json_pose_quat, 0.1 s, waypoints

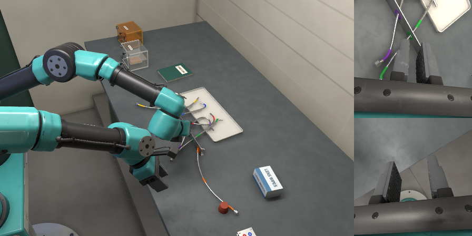R 594 -338 171, 49 -24 -84, -29 -95 10, 40. L 753 -105 110, 57 44 -69, 78 -57 27, 14. Camera 429 -876 953, 26 68 -69, 95 -32 4
{"right": {"position": [0.594, -0.338, 0.171], "rotation": [0.091, 0.950, -0.129, 0.269], "gripper": 0.040}, "left": {"position": [0.753, -0.105, 0.110], "rotation": [0.053, -0.797, -0.461, -0.387], "gripper": 0.014}}

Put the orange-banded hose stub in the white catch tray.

{"right": {"position": [0.635, -0.305, 0.157], "rotation": [0.088, 0.951, -0.127, 0.267]}, "left": {"position": [0.727, -0.058, 0.118], "rotation": [0.055, -0.798, -0.459, -0.386]}}
